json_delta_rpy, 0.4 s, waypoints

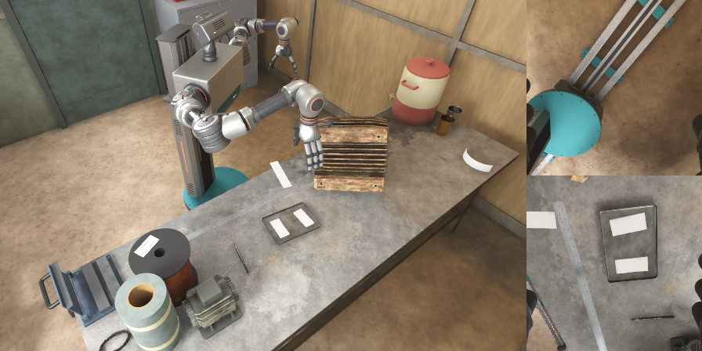R 613 -332 340, 0 0 -100, 73 -68 0, 126, tips 0 -73 145, 23 73 147, 0 73 147, -23 73 147. L 231 501 203, 0 0 -100, 100 5 0, 126, tips 0 74 145, 23 -73 147, 0 -73 147, -23 -73 147. Base. Camera 842 -1308 1198, -27 66 -70, 93 38 0

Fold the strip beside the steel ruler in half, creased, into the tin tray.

{"right": {"position": {"x": -50.4, "y": 68.2, "z": 28.9}, "rotation": {"roll": -0.1, "pitch": -0.1, "yaw": -1.4}, "thumb": {"thumb_x": 0.0, "thumb_y": -1.4, "thumb_z": -0.4}, "index": {"index_x": 0.0, "index_y": -0.1, "index_z": 0.1}, "middle": {"middle_x": 0.0, "middle_y": -0.1, "middle_z": 0.1}, "ring": {"ring_x": 0.0, "ring_y": -1.0, "ring_z": 0.2}}, "left": {"position": {"x": -0.1, "y": 0.1, "z": -0.5}, "thumb": {"thumb_x": 0.0, "thumb_y": 0.1, "thumb_z": -0.1}, "index": {"index_x": 0.0, "index_y": 0.0, "index_z": 0.1}, "middle": {"middle_x": 0.0, "middle_y": 0.1, "middle_z": 0.1}, "ring": {"ring_x": 0.0, "ring_y": 0.1, "ring_z": 0.1}}, "base": {"forward": -0.1, "left": -0.2, "turn_left": 0.0}}
